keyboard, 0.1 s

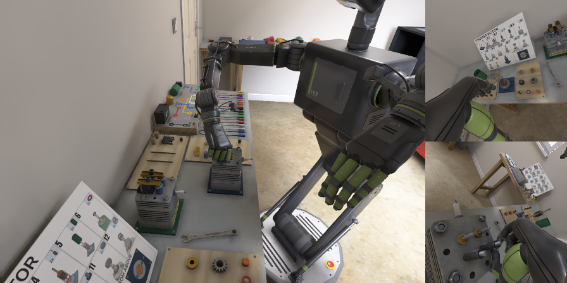R 29 537 659, -14 98 -12, 51 -3 -86, 1, tips 17 36 107, 19 59 109, 6 45 63, -10 43 55, -22 42 50. L 259 313 328, 0 100 0, 90 0 43, 96, tips 15 12 123, 21 -106 124, 4 -106 125, -13 -107 122, -28 -104 102. Base. Camera 652, 1 56 83, 100 -2 0

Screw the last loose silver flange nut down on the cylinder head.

R> x1 thumb -1 -6 2 index 0 6 2
